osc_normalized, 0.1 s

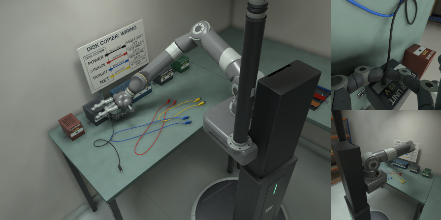R 627 441 43, 17 74 -66, -12 67 73, 1, tips 0 -17 158, 30 108 169, 0 7 160, -30 108 169. Base. Camera -543 704 1082, 66 -35 -67, -53 -84 -9

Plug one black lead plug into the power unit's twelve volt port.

[0.000, 0.000, 0.000, 0.000, 0.000, 0.000, 1.00, 0.000, 0.000, 0.000, 0.000, 0.000, 0.000, 0.000, 0.009, 0.004, 0.000, 0.000, 0.000, 0.000, 0.000, 0.000]
